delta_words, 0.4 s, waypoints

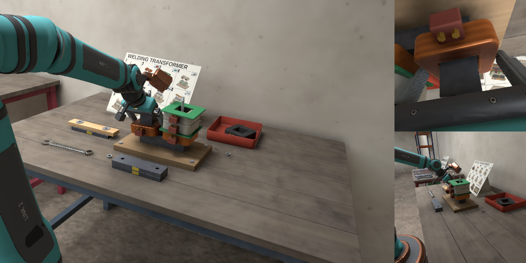R -145 413 1033, 25 81 53, -93 5 36, 109. Camera 520, 3 39 92, 100 -8 0

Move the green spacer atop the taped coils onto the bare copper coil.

R left 15 up 96 near 53 tipnear 1 ccw 4 tipright 21
